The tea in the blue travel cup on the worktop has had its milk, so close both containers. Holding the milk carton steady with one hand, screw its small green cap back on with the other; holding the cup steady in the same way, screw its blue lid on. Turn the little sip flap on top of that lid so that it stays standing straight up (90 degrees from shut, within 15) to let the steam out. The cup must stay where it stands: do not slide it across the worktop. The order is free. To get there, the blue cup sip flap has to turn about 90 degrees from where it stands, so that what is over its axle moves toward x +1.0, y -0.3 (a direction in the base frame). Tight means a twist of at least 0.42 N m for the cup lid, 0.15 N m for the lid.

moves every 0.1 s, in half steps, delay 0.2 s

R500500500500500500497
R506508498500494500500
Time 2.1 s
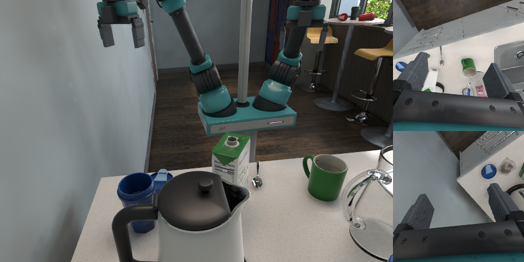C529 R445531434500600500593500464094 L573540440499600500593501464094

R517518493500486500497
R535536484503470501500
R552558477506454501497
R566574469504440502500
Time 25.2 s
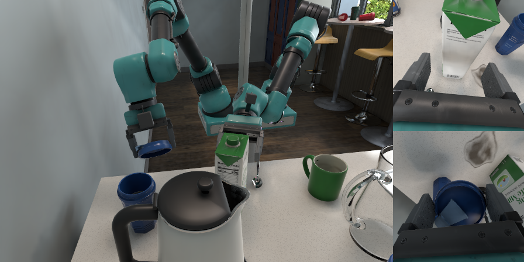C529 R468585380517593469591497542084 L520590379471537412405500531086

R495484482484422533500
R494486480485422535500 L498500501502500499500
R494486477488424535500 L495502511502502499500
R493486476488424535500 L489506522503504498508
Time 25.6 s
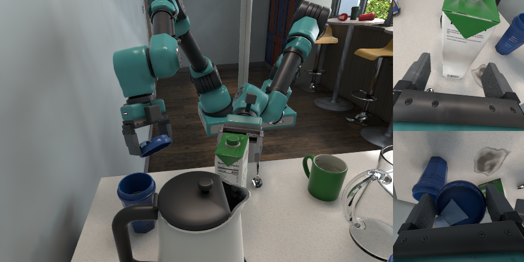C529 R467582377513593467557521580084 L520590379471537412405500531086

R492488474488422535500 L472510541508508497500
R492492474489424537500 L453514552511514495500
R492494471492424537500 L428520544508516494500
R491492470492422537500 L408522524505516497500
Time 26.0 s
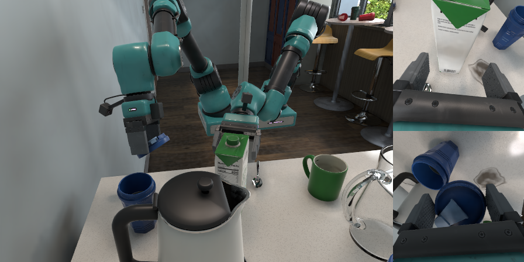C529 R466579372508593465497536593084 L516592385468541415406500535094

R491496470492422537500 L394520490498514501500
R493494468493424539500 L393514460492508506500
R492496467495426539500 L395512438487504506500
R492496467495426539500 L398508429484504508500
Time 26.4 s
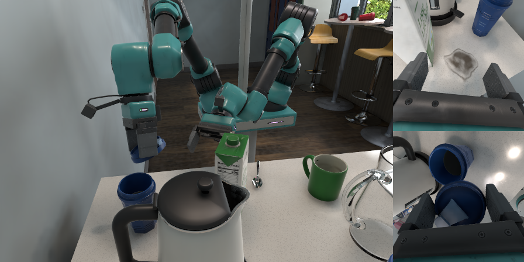C529 R464578365503593462438531572084 L496596387460543419411501545094

R491496470496430537500 L410506428481502511500
R494498473498440533500 L426504437481500511500
R494498480499458523500 L447502454484500508500
R497498488499474516500 L466500472490500507500
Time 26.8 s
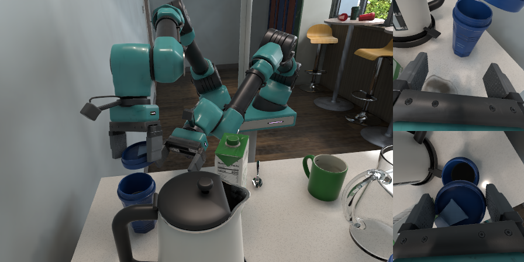C529 R462577358496591460403507524084 L473597372456529415411500546094

L485498486
R502500499498496501500 L497500495
hold
R500500500500500500500
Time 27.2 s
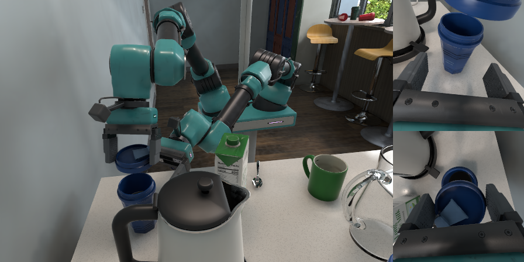C529 R462577356495591458401500511084 L469598368455524414411500546094

L501500497
L497502492498500501500
L493504483
L488508472497500502500
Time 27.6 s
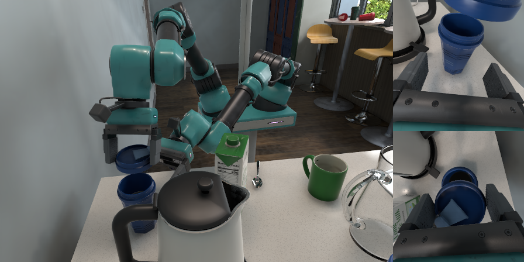C529 R462577356495591459401500511084 L469598368455524414411500546094

L485510467
L485510467
L485504474499500498482
L489504483
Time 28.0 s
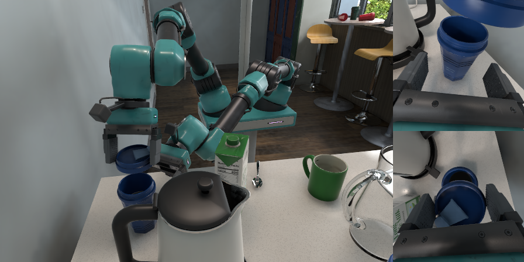C529 R462577356495591458401500511084 L466599362455522414411499547094

L494502492
L498500494
hold
hold
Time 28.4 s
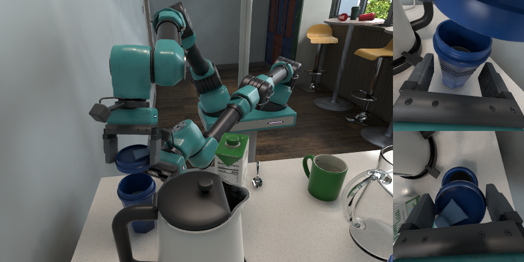C529 R462577356495591458401500511084 L464600358455522414412500547076

L502500499498500501484
hold
hold
hold
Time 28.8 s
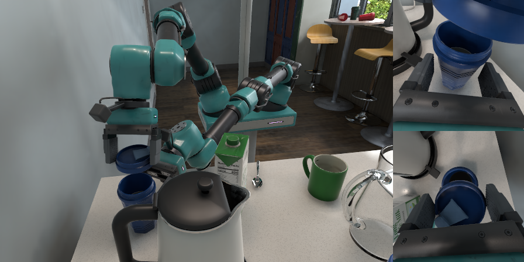C529 R462577356495591458401500511084 L464600358454522414412500547068

hold
hold
hold
hold
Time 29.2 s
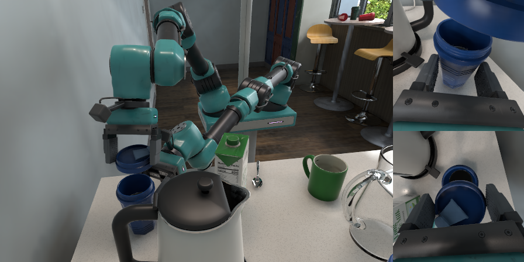C529 R462577356495591458401500511084 L464600358454522414412500547062

hold
hold
R499500498
R498506487
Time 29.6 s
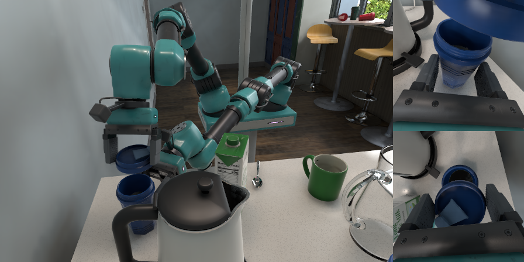C529 R462577356495591458401500511084 L464600358454522414412500547062

R496514473
R496524469
R496528473
R499530481
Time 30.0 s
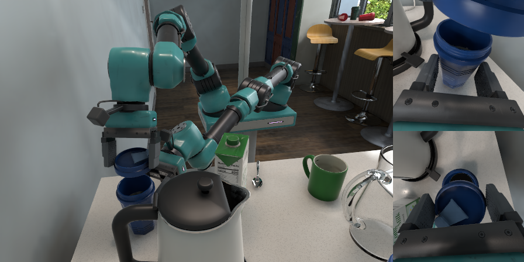C529 R461579352495591459401500511084 L464600358454522414412500547062

R499526491
R499518498
R500514500
R500510500
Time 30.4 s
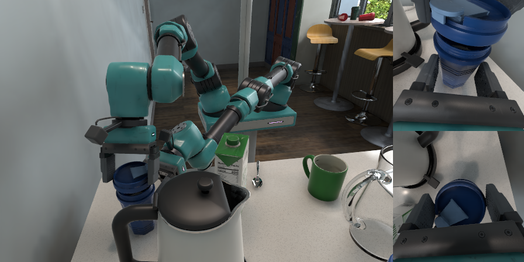C529 R461584349495591459401500511084 L464600358454522414412500547062

R501510502
R501508502
R500508500
R500510500
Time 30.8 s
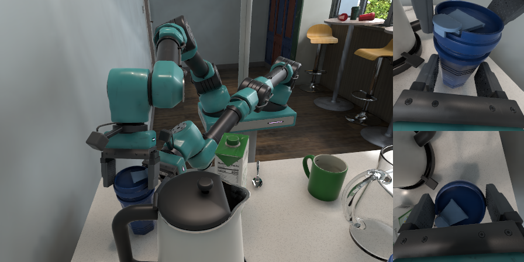C529 R461587349495591459401500511084 L464600358454522414412500547062

R500508500
R500504500
hold
hold
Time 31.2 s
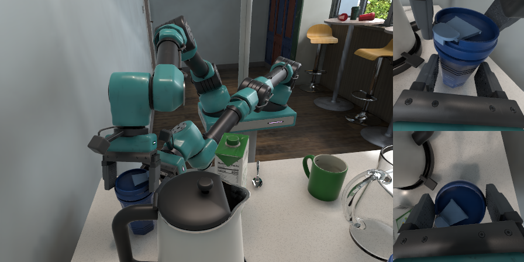C529 R461588349495591458401500511084 L464600358454522414412500547062

R500502500500512500500 L500500500500500500494
R498502501500528500500
R497502502500546500500
R494504502500562500500
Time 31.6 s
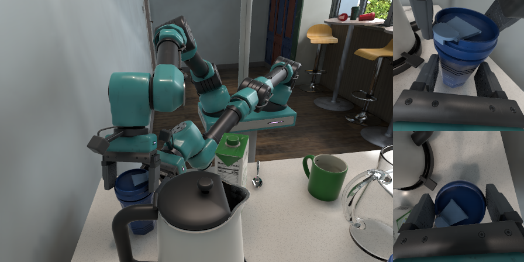C529 R460588349491591459402500521084 L464600358454522414412500547061

R493504505500570500500
R493504505500572500500
R495504506500574500500
R496504508500574500500
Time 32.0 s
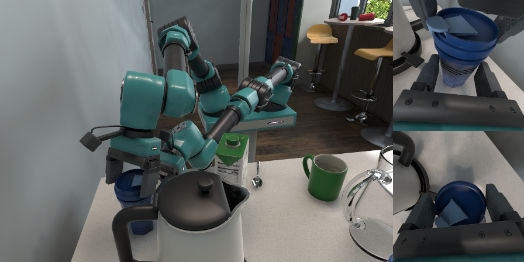C529 R459588350476591466419500558084 L464600358454522414412500547061

R497504507500572500500
R497504507503570501500
R497504507503564501500
R497504507500556500500
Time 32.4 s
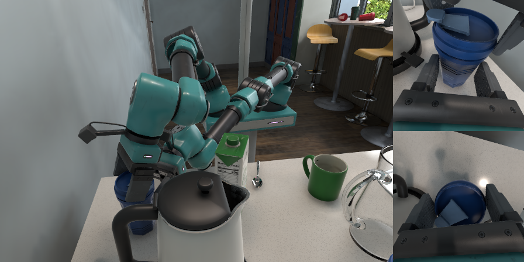C529 R458589351461591486466500594084 L464600358454522414412500547060

R501504504498536501500
R502504503501518502500
R501504502
hold
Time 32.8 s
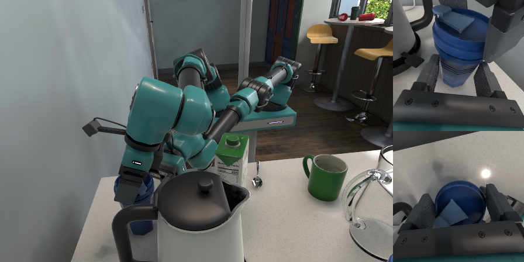C529 R457589352459591496492501600084 L464600358454522414412500547060

hold
R501504502500500500497
hold
hold
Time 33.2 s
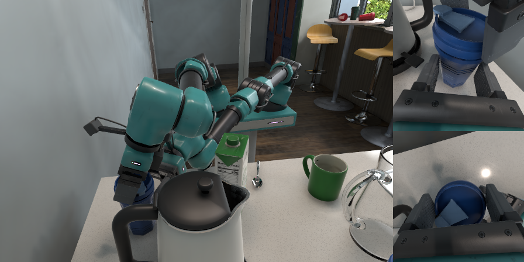C529 R457589352459591497494500600083 L464600358454522414412500547060

hold
hold
hold
hold
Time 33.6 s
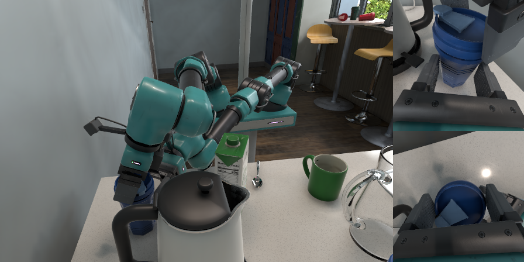C529 R457589352459591497494501600083 L464600358454521414412500547060

hold
hold
hold
R502504499
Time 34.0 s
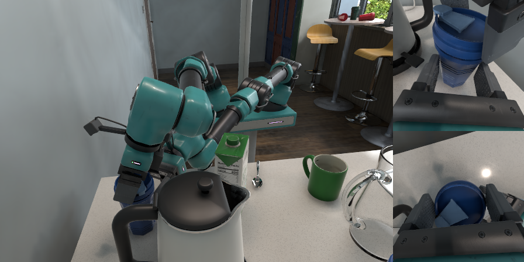C529 R457589352459591497494501600083 L464600358454521414412500547060

hold
hold
R500504500
hold
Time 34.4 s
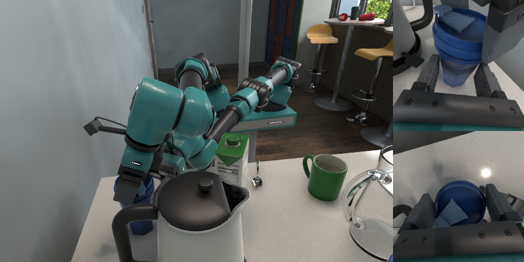C529 R457589352459591497494500600083 L464600358454522414412500547060

hold
hold
hold
hold
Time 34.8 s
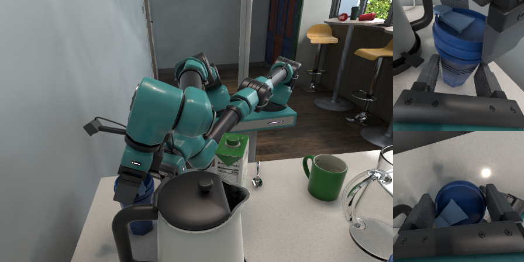C529 R457589352459591497494500600083 L464600358454522414412500547060

hold
hold
R500500500
hold
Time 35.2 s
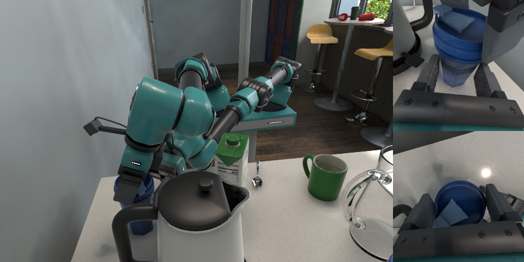C529 R457589352459591497494500600083 L464600358454522414412500547060

hold
hold
R500500500500500500510
hold
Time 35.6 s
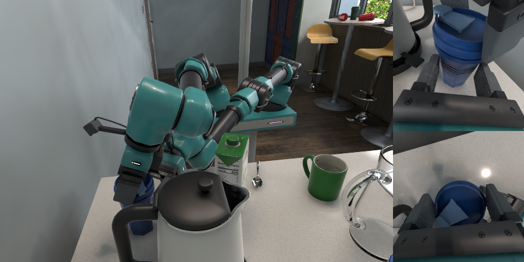C529 R457589352459591497494500600083 L464600358454522414412500547060

hold
hold
R500498500
R500496500
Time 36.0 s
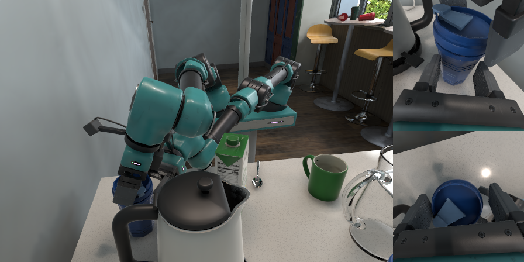C529 R457589352459591497494500600094 L464600358454522414412500547056

R500498500499500503500
hold
R500500500500500500500
hold
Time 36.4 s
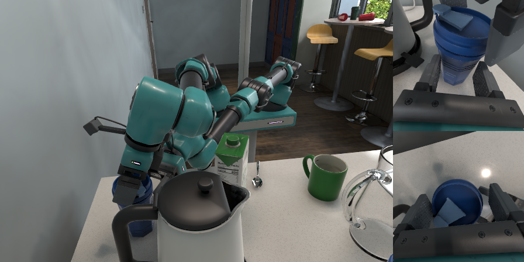C529 R457588352458591497494500600094 L464600358454522414412500547056

hold
R499500498499496503500 L500500500500500500534
R497500495501492504500
R495500493501490504500
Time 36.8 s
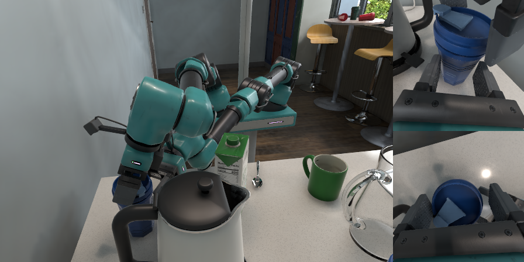C529 R457588352458591497493500600093 L464600358454522414412500547056

R497502492501488504500
R497498495499492503500
hold
hold
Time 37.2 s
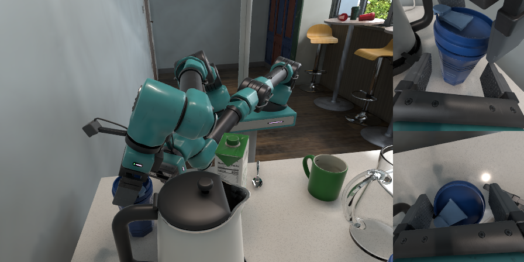C529 R456588351455589494486500599093 L464600358454522414412500547090

R500500500500500500497
hold
R500500500500500500497
hold
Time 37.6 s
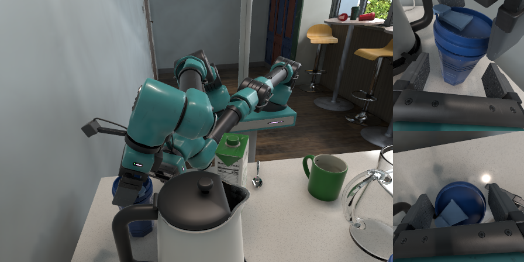C529 R456588351455589493485500599090 L464600358454522414412500547090

R500500500500500500497
hold
R500500500500500500497
hold
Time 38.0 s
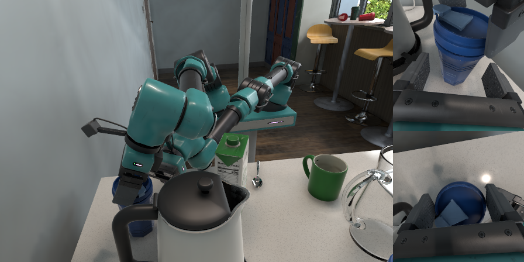C529 R456588351455589493485500599084 L464600358454522414412500547090

R500500500500500500497
hold
R500496500 L500500500500502500500
R501494502500494500497 L499500498498502501500
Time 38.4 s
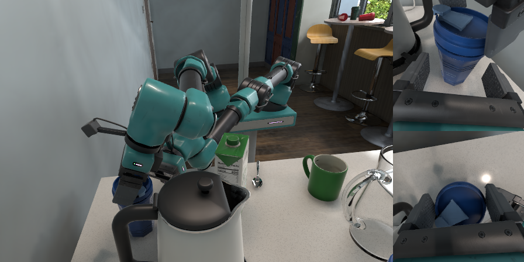C529 R456588351455589493485500599083 L464600358454522414412500547090

R502492503500488500500 L501500497498502501500
R503492505500484500500 L499502498498504501500
R506496505500480500500 L501498497
R506496508500476500500 L499500498498502501500
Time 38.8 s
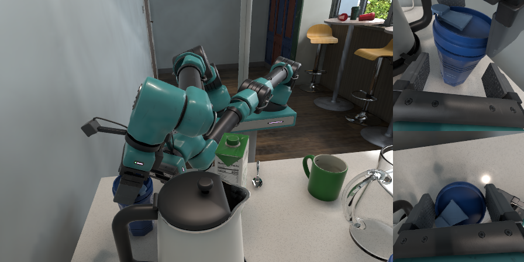C529 R457588351456589490478500597083 L464600358452520414413500549090

R507496510500476500500
R507498507499480498500
R505500504499484498500
R501504502 L500500500
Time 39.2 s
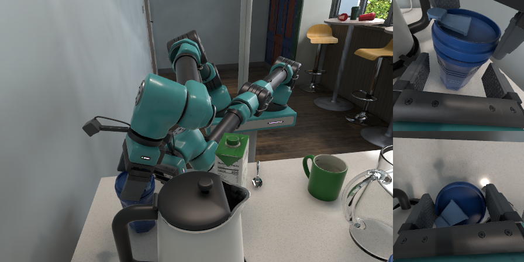C529 R458587353458589483462500592083 L464600358451519415413500550090

R501504502500496500500
R500502500
hold
hold
